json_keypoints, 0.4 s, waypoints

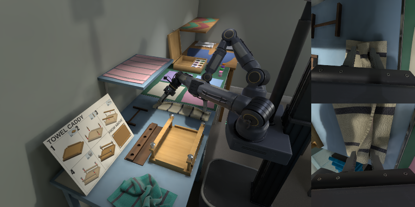R 331 -88 38, -18 49 -85, 1 -86 -50, 33. L 657 -85 38, 49 44 -75, 0 -86 -51, 33. Base. Camera 188 1044 794, 35 -76 -54, -91 -42 0
{"right": {"points": [352.5, -147.3, 140.5, 330.4, -65.3, 51.7, 330.9, -111.2, 25.1]}, "left": {"points": [597.6, -137.7, 128.1, 656.6, -107.9, 24.5, 656.6, -62.0, 51.3]}, "base": [0.0, 0.0, 0.000]}

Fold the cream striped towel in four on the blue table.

{"right": {"points": [352.2, -158.3, 149.6, 330.1, -69.3, 64.9, 330.7, -129.1, 30.1]}, "left": {"points": [598.3, -148.3, 137.3, 657.2, -124.9, 29.8, 657.3, -66.0, 64.4]}}
